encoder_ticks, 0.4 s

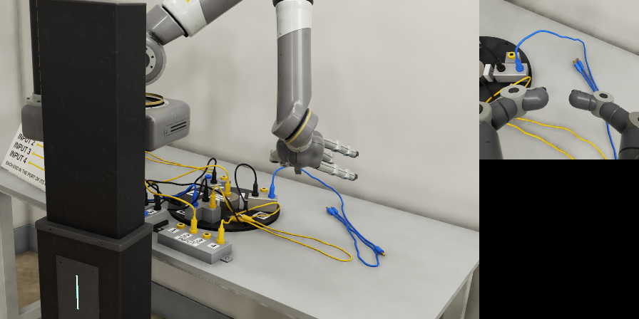R joints 50 47 -35 132 64 96 -115, 328 -333 202, 81 14 -57, 21 -98 7, 22, tips 0 -24 158, 30 124 157, 0 21 160, -30 125 157. Torso joints 881. Base. Camera -1023 -729 636, 88 38 -30, 41 -91 6
2616,2580,1648,3551,2776,3136,744,22,0,-24,158,30,124,157,0,21,160,-30,125,157,881,0,0,2048

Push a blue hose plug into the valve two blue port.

2495,2614,1541,3519,3002,3000,1034,23,0,-24,157,30,125,158,0,21,160,-30,125,157,881,0,0,2048
